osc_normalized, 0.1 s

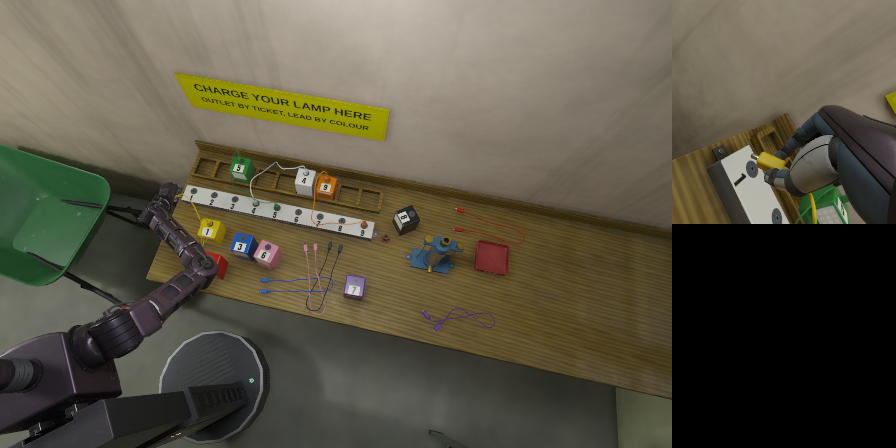R 587 -337 127, 19 -28 -94, 93 -26 26, 4, tips 14 26 105, 13 48 105, 6 38 52, -8 35 47, -18 35 43. Base. Camera -254 -595 1387, 34 -16 -93, -46 -89 -1

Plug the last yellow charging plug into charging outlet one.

[0.024, -0.020, -0.002, -0.102, 0.021, 0.013, 1.00, 0.000, 0.000, 0.000, 0.000, 0.000, 0.000, 0.000, 0.000, 0.000, 0.000, 0.000, 0.000, 0.000, 0.000, 0.000, 0.000, 0.000, 0.000]
